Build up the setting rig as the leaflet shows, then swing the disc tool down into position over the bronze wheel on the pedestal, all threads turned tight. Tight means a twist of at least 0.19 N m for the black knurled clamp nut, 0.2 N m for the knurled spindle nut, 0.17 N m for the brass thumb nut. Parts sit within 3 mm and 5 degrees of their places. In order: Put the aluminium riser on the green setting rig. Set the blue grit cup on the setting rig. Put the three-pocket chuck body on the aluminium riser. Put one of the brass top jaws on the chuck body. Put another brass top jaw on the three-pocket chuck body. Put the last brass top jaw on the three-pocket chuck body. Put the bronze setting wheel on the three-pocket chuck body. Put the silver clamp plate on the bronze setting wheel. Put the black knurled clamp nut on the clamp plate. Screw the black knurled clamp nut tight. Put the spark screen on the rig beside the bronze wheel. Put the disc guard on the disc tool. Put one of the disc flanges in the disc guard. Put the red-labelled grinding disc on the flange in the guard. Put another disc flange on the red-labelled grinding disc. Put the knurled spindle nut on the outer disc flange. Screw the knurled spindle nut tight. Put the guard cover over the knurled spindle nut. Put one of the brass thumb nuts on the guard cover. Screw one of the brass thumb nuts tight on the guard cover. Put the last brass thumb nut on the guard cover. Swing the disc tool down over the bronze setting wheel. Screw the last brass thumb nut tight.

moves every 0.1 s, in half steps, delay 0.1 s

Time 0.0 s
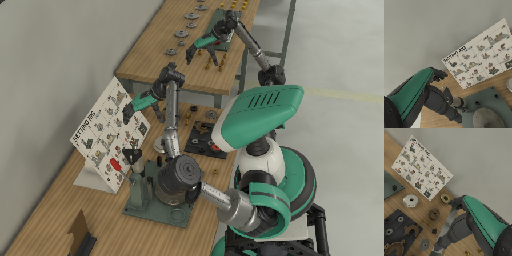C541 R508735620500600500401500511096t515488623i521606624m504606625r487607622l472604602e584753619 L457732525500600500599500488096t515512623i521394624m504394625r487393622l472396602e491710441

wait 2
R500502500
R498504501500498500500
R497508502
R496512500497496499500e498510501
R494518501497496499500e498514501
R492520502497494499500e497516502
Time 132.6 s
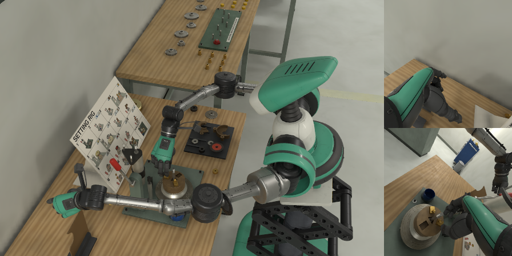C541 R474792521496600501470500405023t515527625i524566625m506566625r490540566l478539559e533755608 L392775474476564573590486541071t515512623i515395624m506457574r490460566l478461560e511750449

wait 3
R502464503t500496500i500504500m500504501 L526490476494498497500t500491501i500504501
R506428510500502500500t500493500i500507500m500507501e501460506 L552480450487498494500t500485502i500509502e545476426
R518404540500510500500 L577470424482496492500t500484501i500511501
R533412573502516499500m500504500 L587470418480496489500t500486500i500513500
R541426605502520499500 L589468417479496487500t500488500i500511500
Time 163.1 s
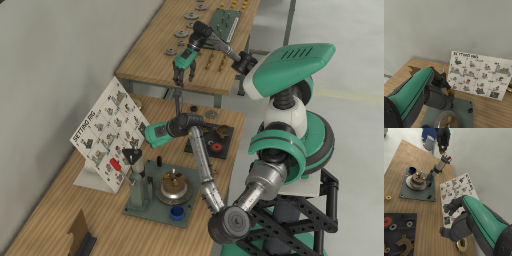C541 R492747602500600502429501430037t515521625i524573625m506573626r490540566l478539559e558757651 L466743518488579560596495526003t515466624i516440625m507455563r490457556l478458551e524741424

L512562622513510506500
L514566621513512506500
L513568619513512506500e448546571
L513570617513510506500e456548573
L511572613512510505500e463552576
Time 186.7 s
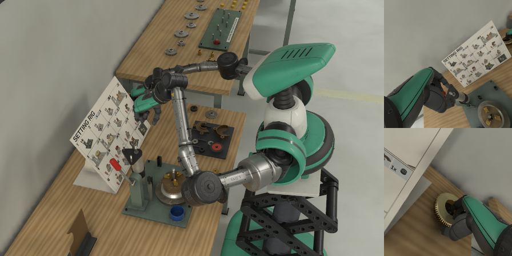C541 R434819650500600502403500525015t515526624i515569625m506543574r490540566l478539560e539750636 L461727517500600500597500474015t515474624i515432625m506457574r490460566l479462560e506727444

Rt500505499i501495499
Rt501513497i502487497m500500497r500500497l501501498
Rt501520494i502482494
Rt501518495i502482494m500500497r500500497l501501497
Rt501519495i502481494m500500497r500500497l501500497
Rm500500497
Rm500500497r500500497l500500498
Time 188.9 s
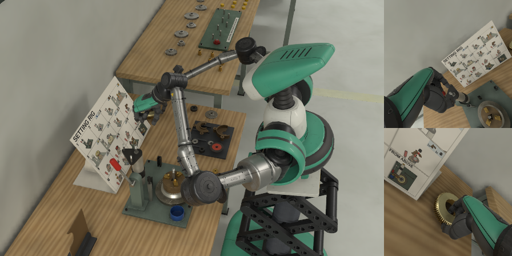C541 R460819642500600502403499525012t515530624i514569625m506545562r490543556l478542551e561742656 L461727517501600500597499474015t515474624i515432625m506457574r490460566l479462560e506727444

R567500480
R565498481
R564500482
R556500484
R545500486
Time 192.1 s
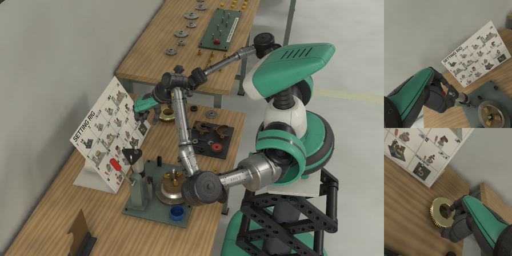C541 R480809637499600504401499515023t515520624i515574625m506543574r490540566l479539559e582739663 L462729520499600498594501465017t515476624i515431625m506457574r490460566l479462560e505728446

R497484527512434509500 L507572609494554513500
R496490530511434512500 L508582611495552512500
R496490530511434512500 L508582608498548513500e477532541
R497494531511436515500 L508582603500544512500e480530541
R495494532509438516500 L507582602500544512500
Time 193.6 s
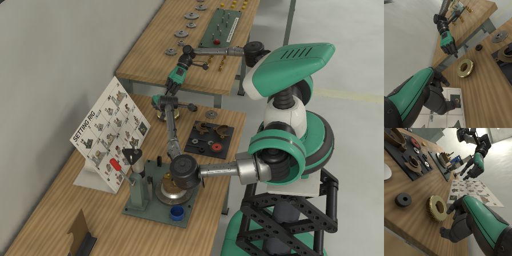C541 R476806658462592486483478404023t515520624i515574625m506543574r490540566l479539559e569749658 L465792602472595518496517402023t515480624i515427625m506457574r490460566l479462560e495758491

L502572577509540508500
L501564562508532507500
L501542538507522505500
L500518516
hold
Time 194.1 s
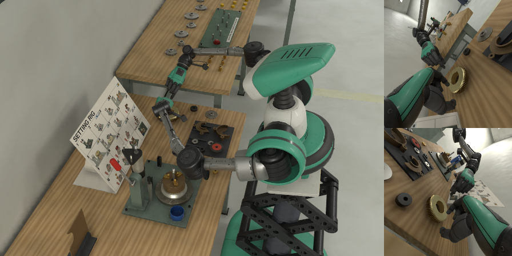C541 R476807658463592486483478404023t515520624i515574625m506543574r490540566l479539559e569749658 L466807617474592530469521408023t515480624i515427625m506457574r490460566l479462560e500765504

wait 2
L500500500
hold
L500500500
L498500501
hold
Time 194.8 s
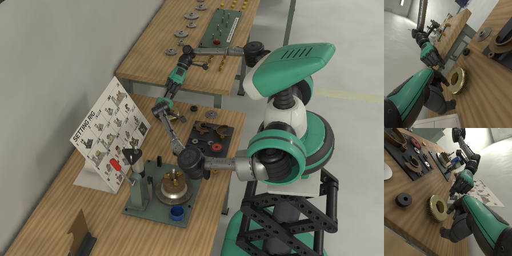C541 R476806658463592486482478404023t515520624i515574625m506543574r490540566l479539559e569749658 L466807618474591531468522408023t515480624i515427625m506457574r490460566l479462560e501766505

hold
hold
R496508484501500502500 L503506514
R491518468 L508516530
R490526462 L511522540e511492540
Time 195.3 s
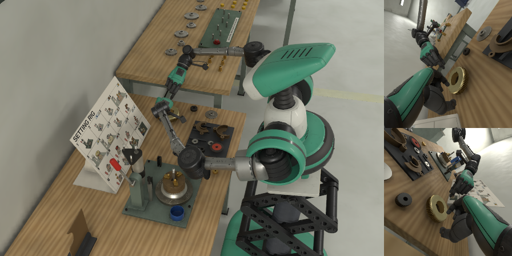C541 R475808656462592487483479404023t515520624i515574625m506543574r490540566l479539559e569750658 L466808620474591531468522408023t515480624i515427625m506457574r490460566l479462560e502766508

R492528466500498500500 L509522536501498502500e509486536
R493528476 L504522523e508490526
R497524486e497518495 L503524510e509498516
R500526496e500522496 L501528502e506504510
R501526497e500520496 L501528502500500500500e505506509
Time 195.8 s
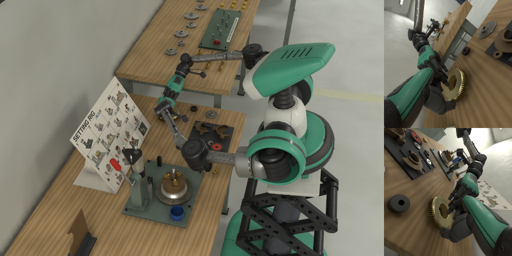C541 R474815649462592486484479404023t515520624i515574625m506543574r490540566l479539559e568753657 L467814626473591531468522408023t515480624i515427625m506457574r490460566l479462560e504764514

R499528498 L501528502
R500526500 L503526501
R500516500 L500516500
hold
L500502500
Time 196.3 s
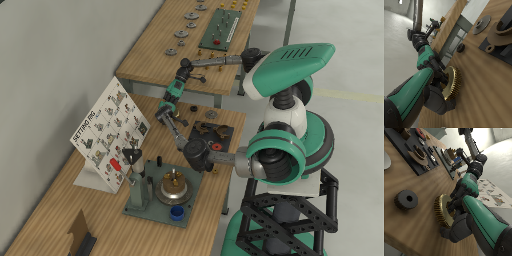C541 R474820649462592486484479404023t515521624i515574625m506543574r490540566l479539559e567756657 L467820626473591531468522408023t514480624i515427625m506457574r490460566l479462560e506766516

R500502500t501501501i500497500 Lt501498501i500503500
Rt501507501i500491500 Lt501493501i500508500
Rt500511500i500488500 Lt501489500i500512500
Rt501512500i501489500 Lt501487500i500511500
Rt501507498i501494498 Lt501492498i501509498l500499499
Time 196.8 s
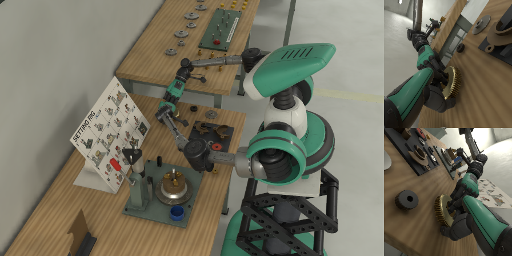C541 R474820649462592487484479404016t514524625i515567626m506543574r490540566l479539559e567756657 L468820626473591531468522408015t514475625i515432626m506457574r490460566l479462560e506766516

R499502498t503520493i504480492m500500497r500500498l500500498 Lt503478492i504521491m500500497r500500497l501500497
Rt505533486i506468485r500500497 Lt505465484i507534483l501500497
Rt505536485i506466484m500500497l501500497 Lt504472489i505528488m500500497r500500497l501500497
Rt505537485i506465484m500500497r500500497 Lt502482494i503519493m500500497r500500497l501499497
Rm500500497r500500497l501501498 Lt502487496i502515495m500500497
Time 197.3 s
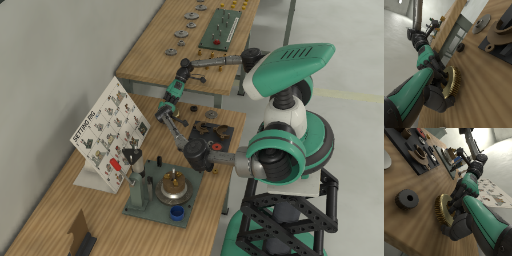C541 R474820649462592487483479404012t514527624i515566625m507543571r490540563l479539556e567756657 L467820626473591531469522408013t515473624i517433625m506457570r490460562l479461556e506766516

R501498497m500500497l500500498 L503498501t501483495i501519494m500500497r500500497l500500498
R501488497i507465483m500500497r500500497l500500498 L502488499t502483496i502517495m500500497r500500497l500500498
R501476497 L502476499t502486497i502515496m500500497l500500498e489482493
R499464498m500500497r500501497l500501498 L500464500t502483496i503517495m500500497r499499497l500499498e486472492
R500456500 L502458499t501478493i503520493m500500497
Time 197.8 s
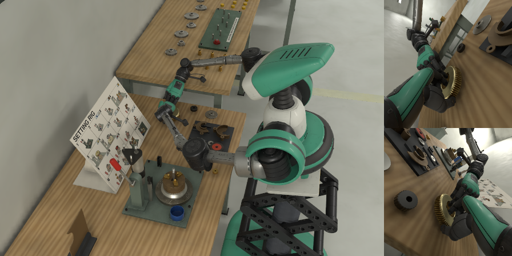C541 R473818649463592487483479404013t515526624i515565625m507543566r491540559l479540553e568755657 L467818627473591531468522408014t516475624i516434625m506457565r490460558l479460553e504764515

R503462498 L505466497t500474491i503523491m500499498l500499499
Rt504537484m500501498r499501498l500501498 Lt501471489i504526489r500499499l500499499
Lt502468487i505530487m500499499r500498499
Lt502465485i505533484l500499499
Rm500501499r500502499 L503494498i503533484
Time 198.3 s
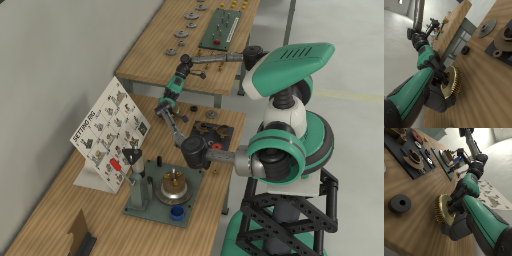C541 R474815649463592487484479404013t515526624i515565625m507544563r490542556l478541551e569754658 L467814627473591531469522408013t517473624i517434625m506455563r490458556l478459551e503762514

R504478486 L505480485
R505454465 L508456466500500500500
R508438440501498502500 L509440442
R509438423 L512440424e463464411
R512446415 L512448415e469466405
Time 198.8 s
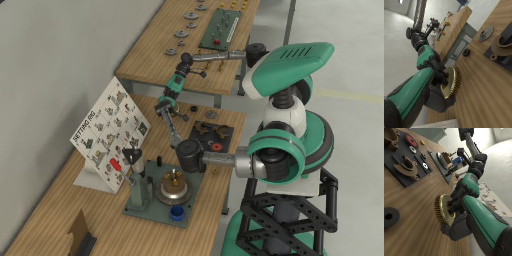C541 R474806640462592487484480403014t515526624i515565625m507545563r490543556l478541551e573750660 L468806617473591530469522407013t516473624i516434625m506455563r490457556l478458551e497757501

R512450412 L512452412
R512454412e513482506 L512456412
R512456412e505480504 L511456411
R511456411 L511458411
R511458411 L511458411
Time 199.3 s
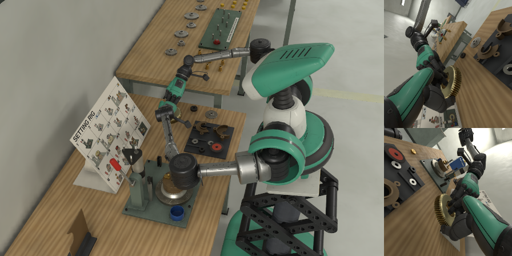C541 R476797620463592487484480403014t515526624i515565625m507545563r490543556l478541551e576746661 L470797597473591531469522407013t516473624i516434625m506455563r490457556l478458551e494751482

R511458411 L511460411e512480415
R511460411 L511462411e516480415
R511462411 L510462409e521484416
R513464410 L510464409e527490418
R511462411 L510462409e534490418
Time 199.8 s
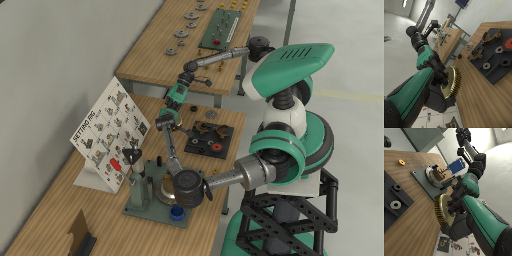C541 R478789598462592487484480403014t515526624i515565625m507545563r490543556l478541551e574744661 L473788575473591531469522407013t516473624i516434625m506455563r490457556l478458551e497747460

R513464410 L510464409e539490423
R512464408 L512466408e543490425
R512466408 L512466408
R510468409 L510468409
R510468409 L510468409
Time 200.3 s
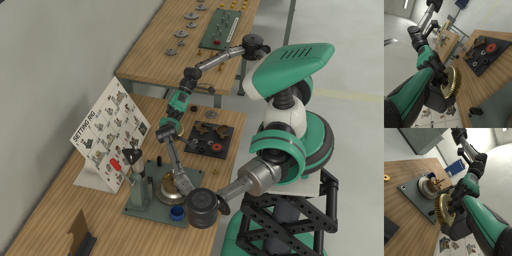C541 R480781575462592487484480403014t515526624i515565625m507545563r490543556l478541551e565739657 L475781552473591530469522407013t516473624i516434625m506455563r490457556l478458551e507745440

R513470410e451470470 L512470408
R514470407e452462468 L511470406500500500500
R512472408497500502500e451464463 L511472406
R512474408 L511474406
R512480408 L511480406
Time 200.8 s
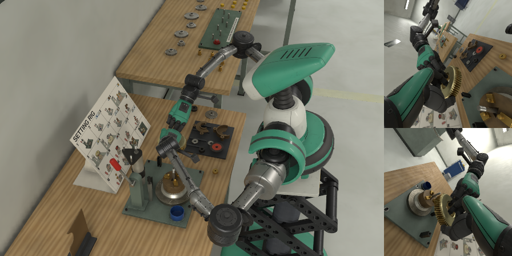C541 R482775549462591486484479404014t515526624i515565625m507545563r490543556l478541551e550730648 L478774527472591530469521407013t516473624i516434625m506455563r490457556l478458551e527742422

R512484408t503537484 L509482407
R511496413e450476445 L511494413
R510510428e459484452 L510510428
R509518451e471496466 L506518450
R504506479e486498480 L503506477t501466485
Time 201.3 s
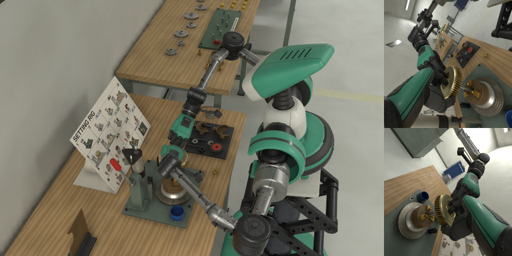C541 R484777530462591487484479403014t515526624i515565625m507545563r490543556l478541551e539725635 L480776507472591530469521407013t516473624i516434625m506455563r490457556l478458551e542740414

hold
R504494502
hold
L502496499
R503502501 L503502501
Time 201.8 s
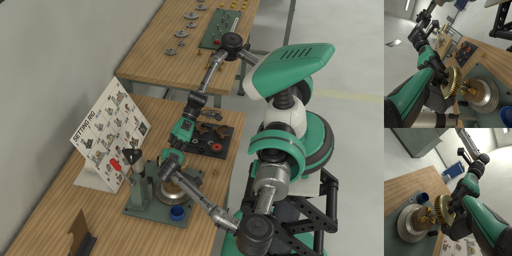C541 R484777529461591486484479404014t514526624i515565625m507545563r490543556l478541551e539725635 L480776507473591530469521407013t515473624i516434625m506455563r490457556l478458551e543740414

R504512502 L504512502
R504528502 L504528502
R503542501 L503542501
R502552499 L502552499
R502548499 L502548499
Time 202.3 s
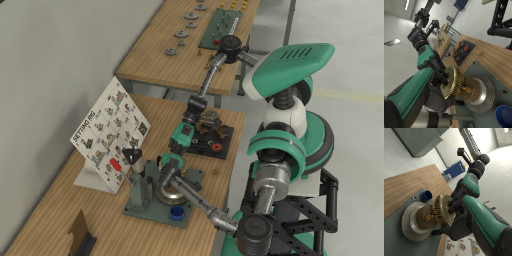C541 R484785530461591486484479404014t514526624i515565625m507545563r490543556l478541551e538728635 L480784507473591530469521407013t515473624i516434625m506455563r490457556l478458551e543740414

R503528501 L504530500
hold
hold
R504492500
hold
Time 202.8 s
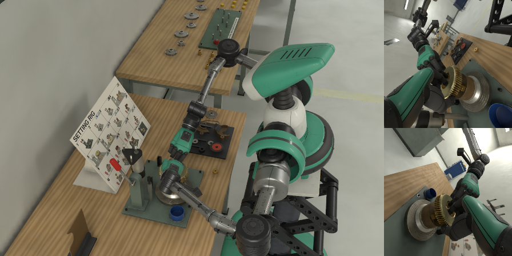C541 R484791530461591486484479404014t514526624i515565625m507545563r490543556l478541551e537732635 L480790507473591530469521407013t515473624i516434625m506455563r490457556l478458551e542741414

hold
hold
L505492501
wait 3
R503498501e500492496 L504498500
R503504501e499500498 L504502500
R502508499e497506495 L504508500
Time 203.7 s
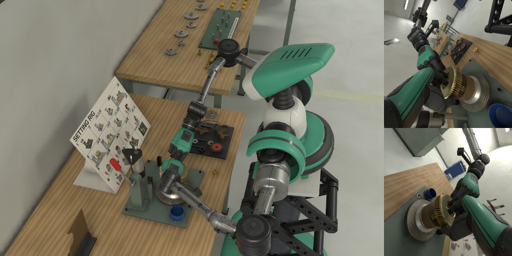C541 R484791530461591486484479404014t514526624i515565625m507545563r490543556l478541551e537732635 L480790507473591530469521407013t515473624i516434625m506455563r490457556l478458551e543741414

R502512499e496512498 L503512501
R500510500 L503510501
R503512501 L505512501
R503504501
hold
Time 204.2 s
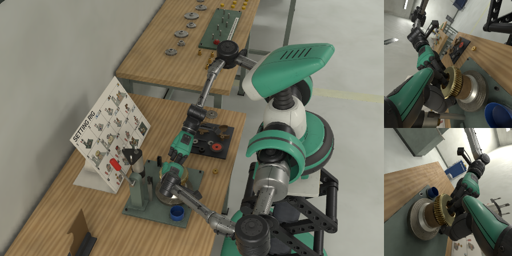C541 R484795530462591486484479403014t514526624i515565625m507545563r490543556l478541551e537734634 L480794507473591530470521407013t515473624i516434625m506455563r490457556l478458551e542742414

L504494500
hold
hold
R502500499500500500500t501520494i503481494 L503498501t500482495i503518494
Rt501500500i500499500 Lt499500500i500501500
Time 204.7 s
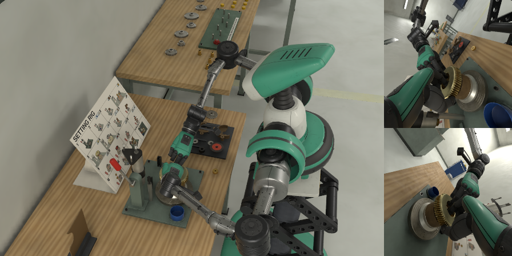C541 R484796530461591486484479403014t514526624i515565625m507545563r490543556l478541551e537735634 L480795507473591530470521407013t515473624i516434625m506455563r490457556l478458551e542742414

Rt500499500i500501500 Lt500501500i500499500
Rt500499500i500502500 L503496501t500501500i500498500
Rt500499500i500502500 Lt500500499i500498500
Rt500499500i500502500 Lt500501499i500497500
Rt501496500i500505500m500499504r500498504l500500502 Lt500503500i500496500m500501504r500500503l500501503
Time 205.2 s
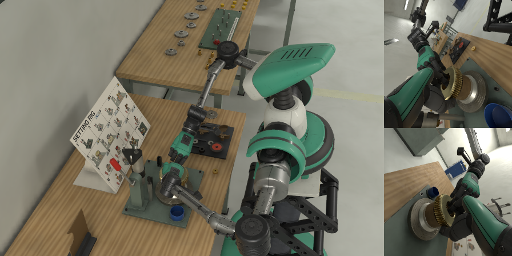C541 R484796529461591486484479404018t514523624i515568625m507545563r490543556l478541551e536735634 L480794507473591530469522407019t515477624i516432625m506455563r490457556l478458551e542742414

Rt501497500i500504500m500498507l500499503 Lm500501506r500501504
Rt501499500m500498507r500498507l501498506 Lt499501501i499498500m500500507r500502507l501502506
Rm500500507l500499503 Lt500499500m500500506l501501503
R500490500r500500503 L500492500t500499500m500500505r500499503l500500503
R500476500m500500502r500500502l500500502 L500478500r500500502l500500502
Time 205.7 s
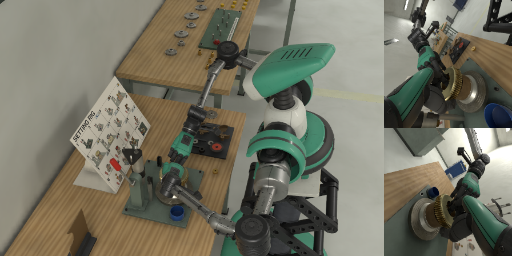C541 R484796529461591486484479404022t515521624i515572625m507543572r490541563l478540556e536735634 L480794507473591530469522407022t515479624i515428625m506456571r490459563l478460556e542742414

R501466502m499500502r500500502 L502466499m500500502r500500502
R502464503r500500502 L501462497m500500502r500501503
R505462513r500500502l500500502 L499462487r500501501l501500501
R509460532 L494460469r500501501
R512458546e537474537 L492458454
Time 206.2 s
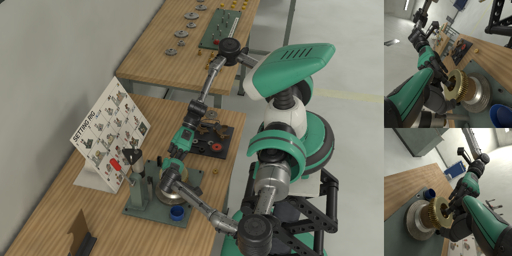C541 R484789530461591486484479404022t515521624i515573625m506543574r490541565l478540558e538731635 L480787506473591530469521407022t515479624i515428625m506457574r490459566l478460558e543740414

R514458552e542476538 L491458448l500501501
R512468541l501499501 L492468458
R507482521 L494482478
R503498505502500499500
hold
